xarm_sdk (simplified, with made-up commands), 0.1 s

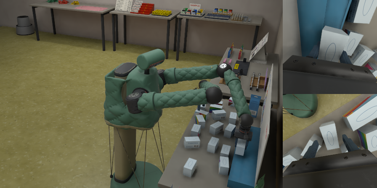R 455 294 108, 0 0 -100, 25 97 0, 79. L 829 -158 123, 0 0 -100, -100 0 0, 54. Base. Camera 826 -1901 1334, -35 82 -46, 92 39 1
right.set_servo_cartesian([454.9, 293.7, 108.2, -179.9, 0.0, 165.8])
right.set_gripper_position(611)
left.set_servo_cartesian([828.7, -157.7, 122.5, 179.9, 0.0, -89.9])
left.set_gripper_position(419)
base.move(0.0, 0.0, 0.0)

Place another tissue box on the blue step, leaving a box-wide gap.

right.set_servo_cartesian([454.9, 293.9, 105.0, -179.9, 0.0, 165.8])
left.set_servo_cartesian([829.5, -157.7, 120.8, 179.8, 0.0, -89.9])
left.set_gripper_position(405)
